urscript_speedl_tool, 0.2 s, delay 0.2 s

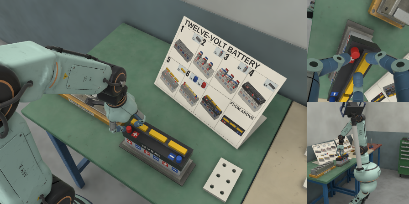R -75 776 492, 13 98 12, 65 -18 74, 32, tips 0 -22 146, 20 11 147, -22 14 147. Base. Camera 938, 0 80 59, 100 -1 0

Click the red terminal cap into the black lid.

speedl(in_tool([0.000, 0.000, 0.000, 0.00, 0.00, 0.00]), a=5)
rq_move(201)
set_thumb([0.000, 0.000, 0.000])
set_index([0.000, 0.000, 0.000])
set_middle([0.000, 0.000, 0.000])
set_base([0.000, 0.000, 0.00])
